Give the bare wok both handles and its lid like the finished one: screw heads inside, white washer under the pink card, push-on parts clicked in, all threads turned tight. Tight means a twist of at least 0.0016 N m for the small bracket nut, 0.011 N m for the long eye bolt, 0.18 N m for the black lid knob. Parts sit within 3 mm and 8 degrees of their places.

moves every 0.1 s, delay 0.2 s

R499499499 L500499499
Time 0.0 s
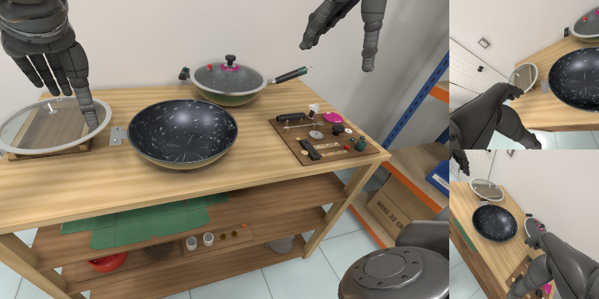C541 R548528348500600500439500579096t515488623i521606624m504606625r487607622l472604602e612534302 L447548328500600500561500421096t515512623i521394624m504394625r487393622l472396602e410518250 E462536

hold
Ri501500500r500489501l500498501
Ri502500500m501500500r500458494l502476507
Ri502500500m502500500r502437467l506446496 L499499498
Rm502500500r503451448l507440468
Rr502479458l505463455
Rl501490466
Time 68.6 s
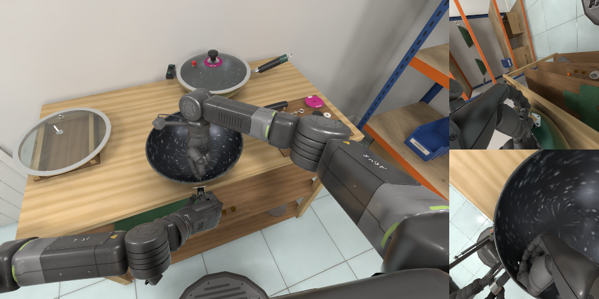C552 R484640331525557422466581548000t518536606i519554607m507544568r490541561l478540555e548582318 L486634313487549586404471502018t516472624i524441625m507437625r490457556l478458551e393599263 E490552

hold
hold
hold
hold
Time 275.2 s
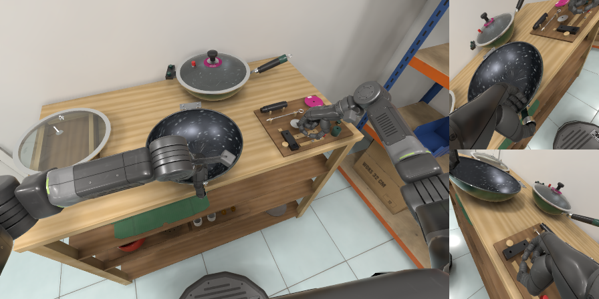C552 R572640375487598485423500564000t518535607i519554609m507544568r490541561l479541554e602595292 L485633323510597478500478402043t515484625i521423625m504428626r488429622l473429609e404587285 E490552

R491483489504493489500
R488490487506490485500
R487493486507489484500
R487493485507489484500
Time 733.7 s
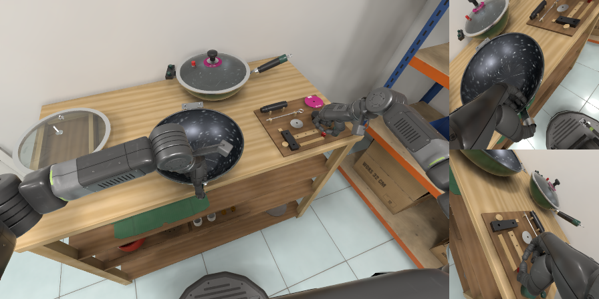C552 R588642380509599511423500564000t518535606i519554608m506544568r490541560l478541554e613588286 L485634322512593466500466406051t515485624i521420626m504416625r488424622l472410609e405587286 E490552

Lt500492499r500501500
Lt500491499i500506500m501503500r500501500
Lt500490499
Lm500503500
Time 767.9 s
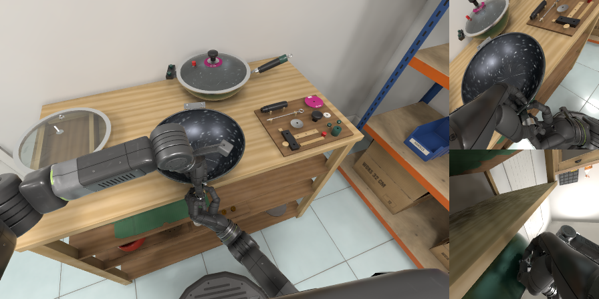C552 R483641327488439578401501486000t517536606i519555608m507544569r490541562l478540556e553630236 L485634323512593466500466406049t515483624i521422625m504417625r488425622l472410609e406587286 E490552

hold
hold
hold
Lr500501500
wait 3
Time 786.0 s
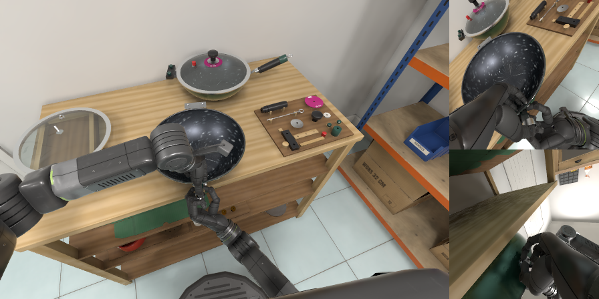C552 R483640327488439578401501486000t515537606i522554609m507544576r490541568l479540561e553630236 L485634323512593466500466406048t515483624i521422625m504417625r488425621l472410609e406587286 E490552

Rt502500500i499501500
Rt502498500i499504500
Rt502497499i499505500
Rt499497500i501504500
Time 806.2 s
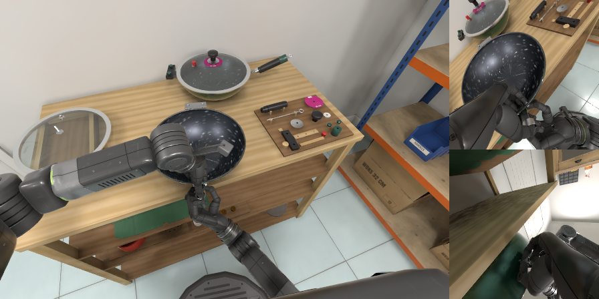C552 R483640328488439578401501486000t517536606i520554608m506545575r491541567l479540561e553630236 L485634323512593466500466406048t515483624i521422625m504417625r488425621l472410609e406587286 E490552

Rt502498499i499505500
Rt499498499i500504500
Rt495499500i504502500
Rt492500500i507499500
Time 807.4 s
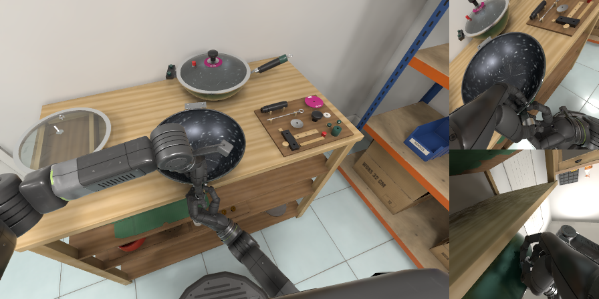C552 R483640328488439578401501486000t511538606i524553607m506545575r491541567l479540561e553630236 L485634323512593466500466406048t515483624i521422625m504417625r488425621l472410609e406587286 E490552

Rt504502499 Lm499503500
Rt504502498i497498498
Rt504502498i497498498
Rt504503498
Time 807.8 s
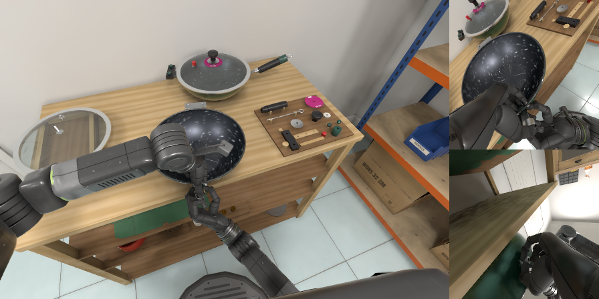C552 R483640328488439578401501486000t514537606i523554608m506545575r491541567l479540561e553630236 L485634323512593466500466406048t515483624i521422625m503417625r488425621l472410609e406587286 E490552

hold
Rt503503499 Lm501504499
Rt501499499i499502500
Rt502498499i499505500
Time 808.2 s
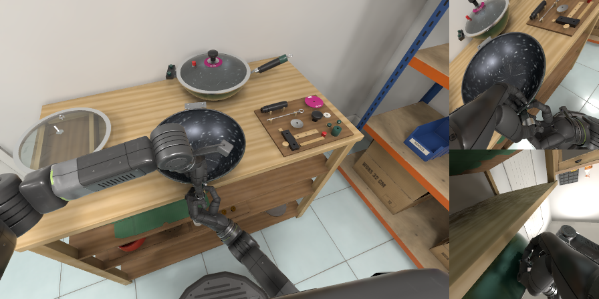C552 R483640328488439578401501486000t517536606i520554607m506545575r491541567l479540561e553630236 L485634323512593466500466406048t515483624i521422625m503417625r488425621l472410609e406587286 E490552

Rt501498499
Rt497498500i502503500
Rt493500500i506500500
Rt491501501i508497500
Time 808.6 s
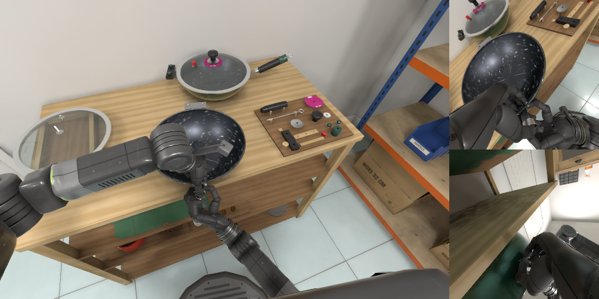C552 R483640328488439578401501486003t519534605i519559607m506545575r491541567l479540561e553630236 L485634323512593466500466406048t515483624i521422625m504417625r488425621l472410609e406587286 E490552

Rt493502501i506496500
Rt497503500i502496500
Rt501504499i498495499
Rt504505499i496495499
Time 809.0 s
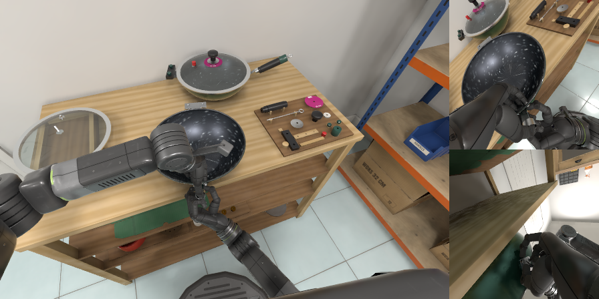C552 R483640328488439578401501486000t509535606i527556607m506545575r491541567l479540561e553630236 L485634323512593466500466406048t515483624i521422625m504417625r488425621l472410609e406587286 E490552

hold
Rt503503499 Lm500503500r501501500
Rt503502499i498498499
Rt504502498
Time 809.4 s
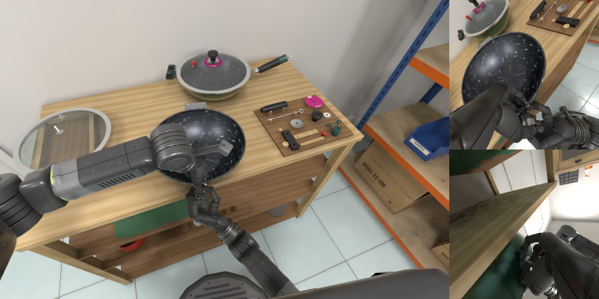C552 R483640328488439578401501486000t511538606i524553608m506545575r491541567l479540561e553630236 L485634323512593466500466406048t515483624i521422625m504417625r488425621l472410609e406587286 E490552

Rt504502498i497498498 Lr500501500
Rt504502498i497498498
Rt504503499i497498498
Rt504503499
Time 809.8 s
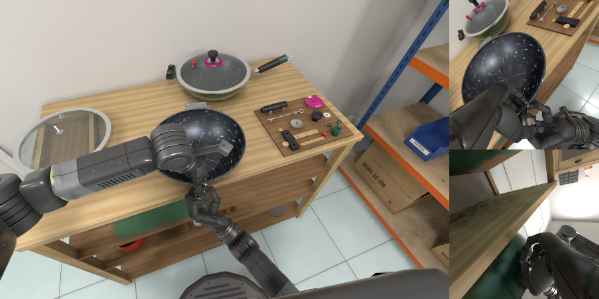C552 R483640328488439578401501486000t515536606i522554608m506545575r491541567l479540561e553630236 L485634323512593466500466406048t515483624i521422625m504417625r488425622l472410609e406587286 E490552

hold
Rt502500500i499501500
Rt501499499i499504500
Rt501498499i499505500
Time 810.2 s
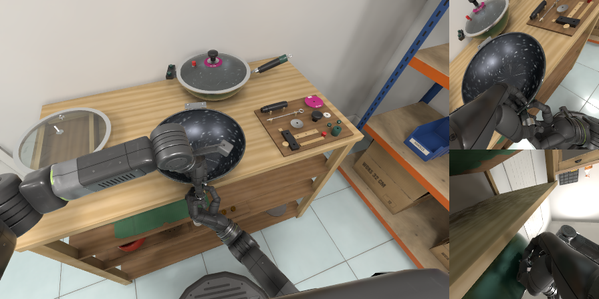C552 R483640328488439578401501486000t518536606i519554607m506545575r491541567l479540561e553630236 L485634323512593466500466406048t515483624i521422625m504417625r488425622l472410609e406587286 E490552

Rt498498499i501504500
Rt495499500i505501500
Rt491500500i507498500
Rt491501501i507497500
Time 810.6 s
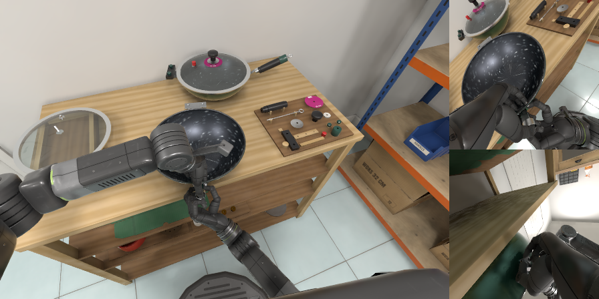C552 R483640328488439578401501486003t518534605i519559607m506545575r491541567l479540561e553630236 L485634323512593466500466406048t515483624i521422625m504417625r488425622l472410609e406587286 E490552

Rt495502501i503496500
Rt500504500i500495499
Rt504505499i497494499
Rt504505499i496495499
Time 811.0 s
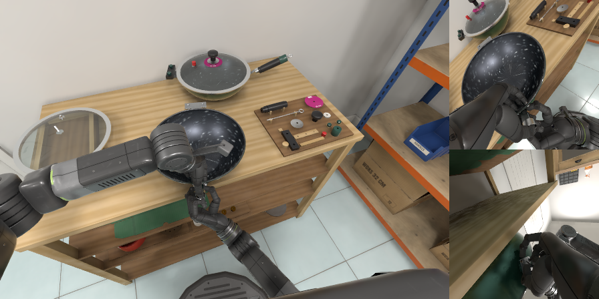C552 R483640328488439578401501486000t509535606i527555607m506545575r491541567l479540561e553630236 L485634323512593466500466406048t515483624i521422625m504417625r488425622l472410609e406587286 E490552

Rt503503499
Rt503503499i498498499
Rt504502498i498498498
Rt504502498
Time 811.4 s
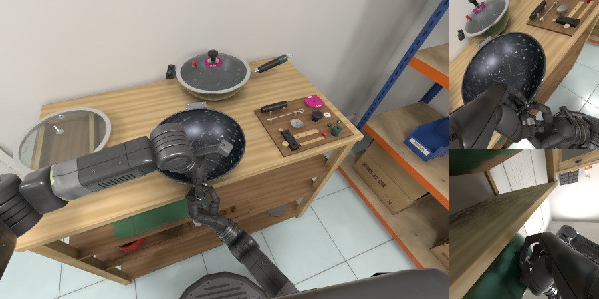C552 R483640328488439578401501486000t512537606i524553608m506545575r491541567l479540561e553630236 L485634323512593466500466406048t515483624i521422625m504417625r488425622l472410609e406587286 E490552

Rt504502498i497498498
Rt504502498i497498498 Lr499501500
Rt504503499
hold
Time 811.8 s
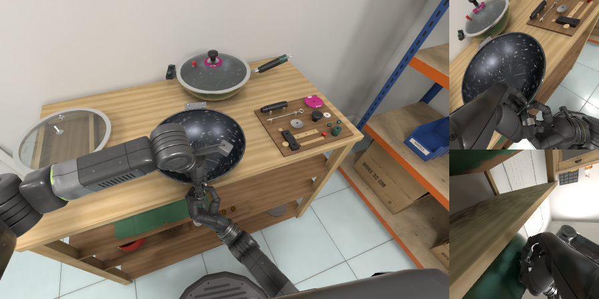C552 R483640328488439578401501486000t516536606i521554608m506545575r491541567l479540561e553630236 L485634323512593466500466406048t515483624i521422625m504417625r488425622l472410609e406587286 E490552

Lr500501500
Rt501499499i499502500
Rt501498499i499505500
Rt500497499
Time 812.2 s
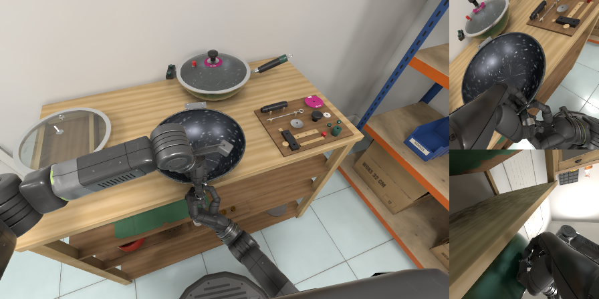C552 R483640328488439578401501486000t518536606i519554607m506545575r491541567l479540561e553630236 L485634323512593466500466406048t515483624i521422625m504417625r488425622l472410609e406587286 E490552

Rt496498500i503503500
Rt493500500i507499500
Rt491502501i508497500
Ri505496500
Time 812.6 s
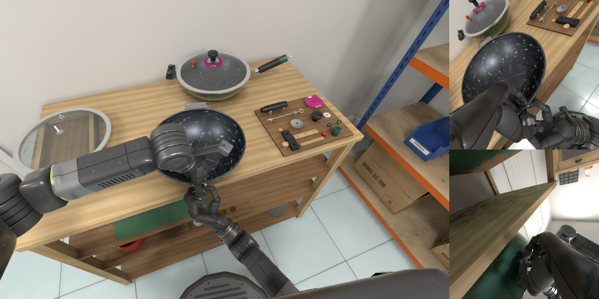C552 R483640328488439578401501486004t516533605i521559607m506545575r491541567l479540561e553630236 L485634323512593466500466406048t515483624i521422625m504417625r488425622l472410609e406587286 E490552

Rt498503500i501496500
Rt502505499i497495499
Rt504506499i496495499
Rt504503499
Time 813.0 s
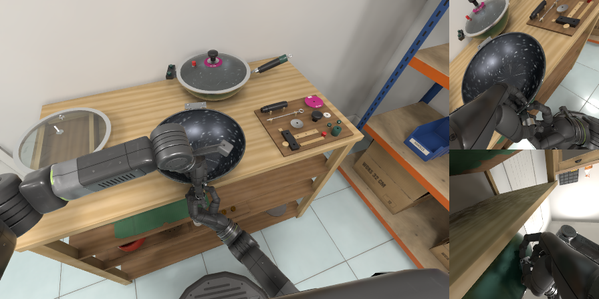C552 R483640328488439578401501486000t510537606i526554607m506545575r491541567l479540561e553630236 L485634323512593466500466406048t515483624i521422625m504417625r488425622l472410609e406587286 E490552

Li500504500
Rt503502499i498498498
Rt503502499i497498498
Rt504502499i497498498
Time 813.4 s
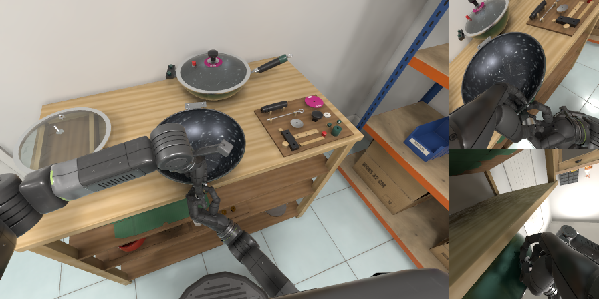C552 R483640328488439578401501486000t513537606i524553608m506545575r491541567l479540561e553630236 L485634323512593466500466406048t515483624i521422625m504417625r488425622l472410609e406587286 E490552

Ri497498498
Rt504502498
hold
Rt503503498i499497499
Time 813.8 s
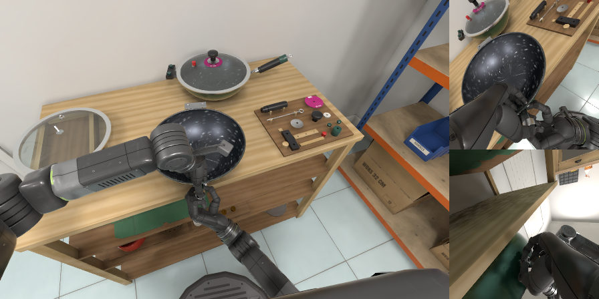C552 R483640327488439578401501486000t516536606i520555608m506545575r491541567l479540561e553630236 L485634323512593466500466406048t515483624i521422625m504417625r488425622l472410609e406587286 E490552

Rt502499500i499501500
Rt502498499i499504500
Rt501497500i499505500
Rt498498500i502504500
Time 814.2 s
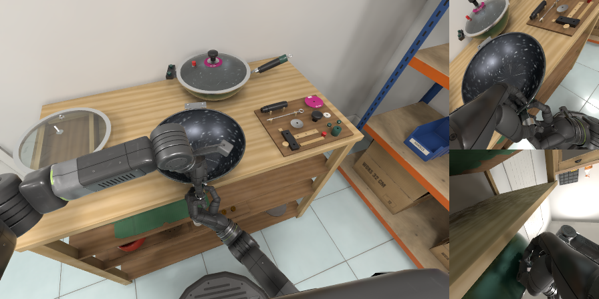C552 R483640328488439578401501486000t519536606i519555607m506545575r491541567l479540561e553630236 L485634323512593466500466406048t515483624i521422625m504417625r488425622l472410609e406587286 E490552

Rt493500500i505501500
Rt491501500i508498500
Rt492502500i507497500
Ri503496500
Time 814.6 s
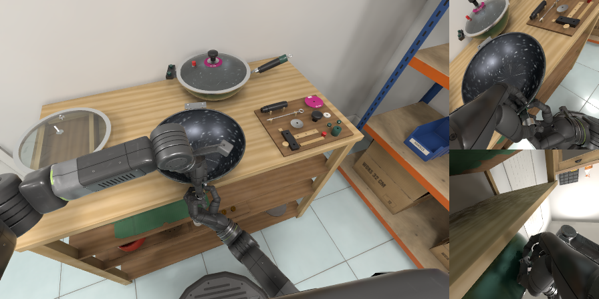C552 R483640328488439578401501486003t515534605i522559607m506545575r491541567l479540561e553630236 L485634323512593466500466406048t515483624i521422625m504417625r488425622l472410609e406587286 E490552

Rt501504499i499495499
Rt504506500i496494499
Rt504505500i496495499
Rt503503500
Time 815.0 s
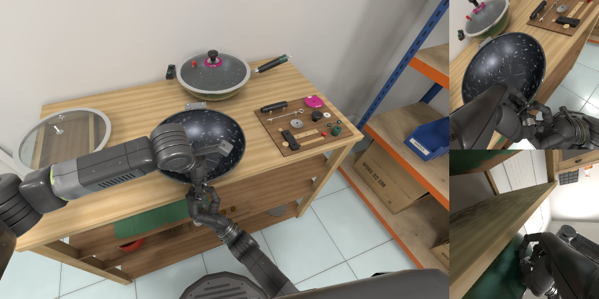C552 R483640328488439578401501486000t510537605i526554607m506545575r491541567l479540561e553630236 L485634323512593466500466406048t515483624i521422625m504417625r488425622l472410609e406587286 E490552

Rt503502499i498498499
Rt504502498i498498498
Rt504502498i497498498
Rt504502498i497498498
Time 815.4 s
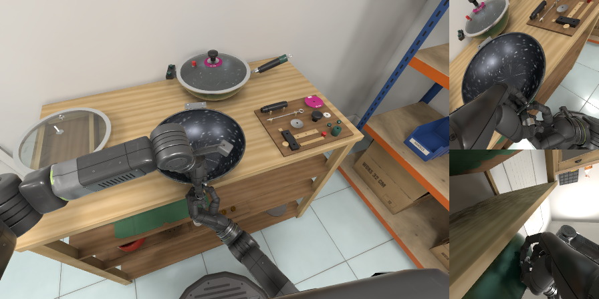C552 R483640328488439578401501486000t513537606i523553608m506545575r491541567l479540561e553630236 L485634323512593466500466406048t515483624i521422625m504417625r488425622l472410609e406587286 E490552

Rt504502498i497498498
Rt504503498
Rt504503499
Rt502500500i499500500 Li500505499m500504499
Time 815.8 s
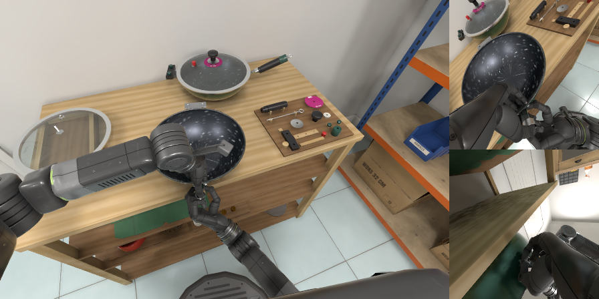C552 R483640328488439578401501486000t516536606i519555608m506545575r491541567l479540561e553630236 L485634323512593466500466406048t515483624i521422625m504417625r488425622l472410609e406587286 E490552

Rt501499499i499503500 Lt499492499
Rt501497499i499505500
Rt499497500i500504500
Rt496499500i504502500
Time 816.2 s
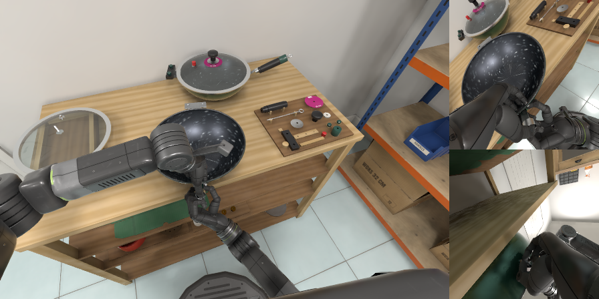C552 R483640328488439578401501486000t519535605i519556607m506545575r491541567l479540561e553630236 L485634323512593466500466406048t515483624i521422625m504417625r488425622l472410609e406587286 E490552

Rt492501500i507499500
Rt491502500i508497500
Rt494502500i504496500 Lt500492499
Rt499503500i500495499
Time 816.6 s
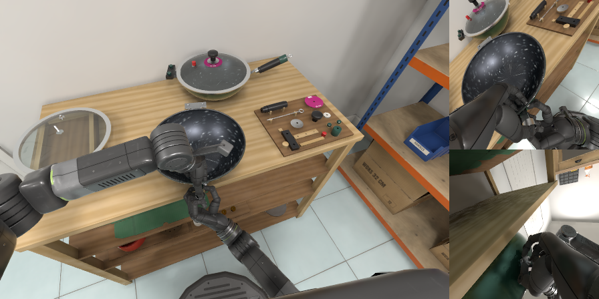C552 R483640328488439578401501486003t513534605i524558607m506545575r491541567l479540561e553630236 L485634323512593466500466406048t515483624i521422625m504417625r488425622l472410609e406587286 E490552

Rt503505500i497495499
Rt504505499i496495499
Rt504503499
Lm501503500
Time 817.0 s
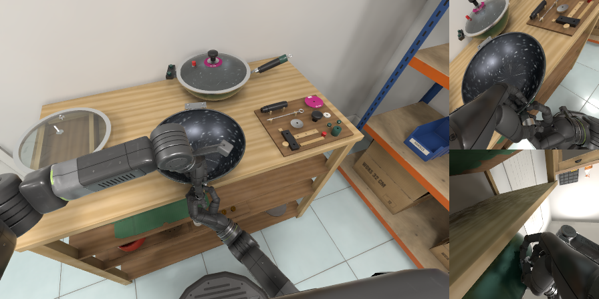C552 R483640328488439578401501486000t511538606i525553607m506545575r491541567l479540561e553630236 L485634323512593466500466406048t515483624i521422625m504417625r488425622l472410609e406587286 E490552

Ri498498498
Rt504502498
Ri498498498
Rt504502498i497498498
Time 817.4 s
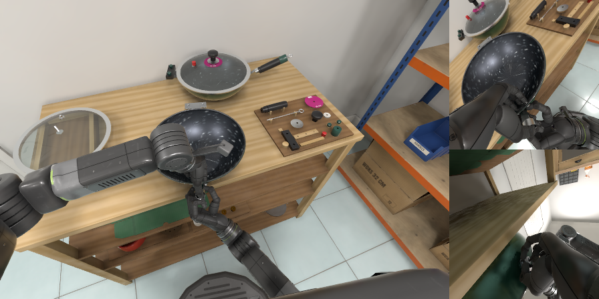C552 R483640328488439578401501486000t513537606i523554608m506545575r491541567l479540561e553630236 L485634323512593466500466406048t515483624i521422625m504417625r488425622l472410609e406587286 E490552

Rt504503499
hold
hold
Rt501499500i499501500
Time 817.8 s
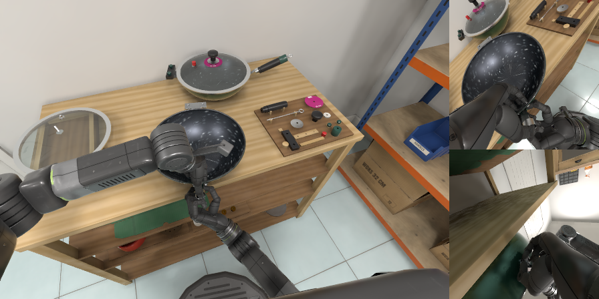C552 R483640328488439578401501486000t517536606i519555608m506545575r491541567l479540561e553630236 L485634323512593466500466406048t515483624i521422625m504417625r488425622l472410609e406587286 E490552

Rt501498499i499504500
Rt500497499i499505500
Rt497498500i502503500
Rt493499500i506500500
